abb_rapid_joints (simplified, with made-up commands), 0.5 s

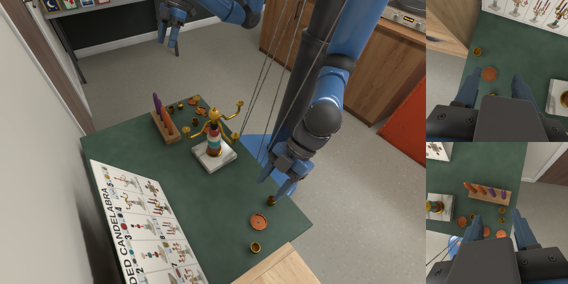R joints 15 -2 128 17 -101 -28, 478 -258 1093, 47 17 -86, 34 -94 0, 49. L joints 31 -3 107 13 -77 -26, 480 399 975, 50 5 -86, 9 -100 0, 53. Torso joints 826. Base. Camera 763 570 1519, -33 -55 -77, -86 51 0
T_ROB_R: MoveAbsJ [15.0,-1.6,128.4,17.1,-100.9,-28.1], v10, fine, tool0;
T_ROB_R: g_MoveTo 48.5;
T_ROB_L: MoveAbsJ [31.3,-2.6,106.8,13.1,-76.9,-26.1], v10, fine, tool0;
T_ROB_L: g_MoveTo 52.8;
Set_torso [825.7];
Set_base [0.0,0.0,0.0];

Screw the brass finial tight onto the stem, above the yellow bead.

T_ROB_R: MoveAbsJ [14.3,-1.5,128.4,16.6,-100.8,-27.6], v150, fine, tool0;
T_ROB_L: MoveAbsJ [31.6,-2.2,106.1,13.4,-76.8,-26.4], v150, fine, tool0;
Set_base [-20.4,-67.2,0.0];
